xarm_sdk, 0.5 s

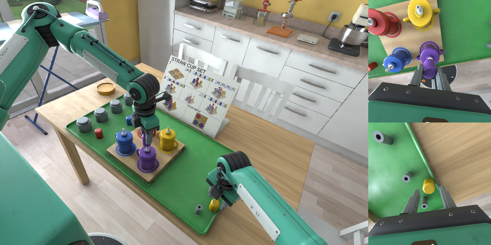R 498 -283 73, -1 0 -100, -25 -97 0, 48. L 471 30 193, 0 -1 -100, -34 -94 1, 30. Base. Camera 131 -329 721, 63 39 -67, 60 -80 10
right.set_servo_cartesian([498.4, -283.5, 72.8, 180.0, 0.3, -14.2])
right.set_gripper_position(369)
left.set_servo_cartesian([470.8, 30.0, 193.2, 179.6, -0.1, -19.8])
left.set_gripper_position(234)
base.move(0.0, 0.0, 0.0)

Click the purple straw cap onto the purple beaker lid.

right.set_servo_cartesian([498.2, -281.2, 41.8, 180.0, 0.1, -14.2])
left.set_servo_cartesian([479.5, 25.8, 158.3, 179.5, 11.2, -19.8])
left.set_gripper_position(126)
base.move(0.0, 0.1, 0.0)
